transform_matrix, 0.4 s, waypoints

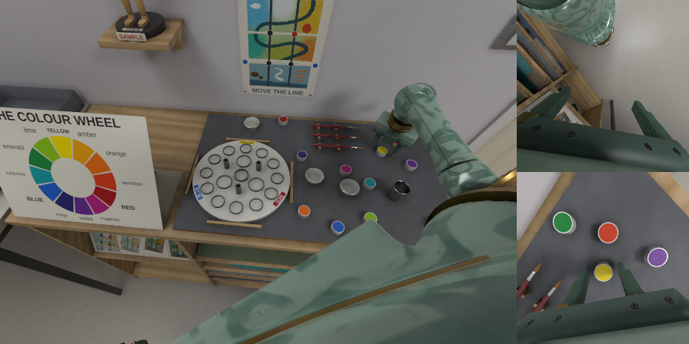R 333 -627 856, 6 -15 -99, -95 -32 0, 50. L 223 275 705, 10 -2 -99, -16 99 -4, 110. Base. Head -30 55. Camera 108 -36 1427, 50 -29 -82, -50 -87 0
right matrix: 0.317 -0.947 0.056 0.333 -0.934 -0.322 -0.154 -0.627 0.164 -0.004 -0.987 0.856; gripper: 0.050
left matrix: -0.982 -0.162 0.100 0.223 -0.164 0.986 -0.020 0.275 -0.095 -0.036 -0.995 0.705; gripper: 0.110
base: 0.000 0.000 0.000
head: -0.525 0.961

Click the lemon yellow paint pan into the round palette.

right matrix: 0.316 -0.947 0.060 0.332 -0.934 -0.322 -0.156 -0.627 0.167 -0.007 -0.986 0.853
head: -0.523 0.961
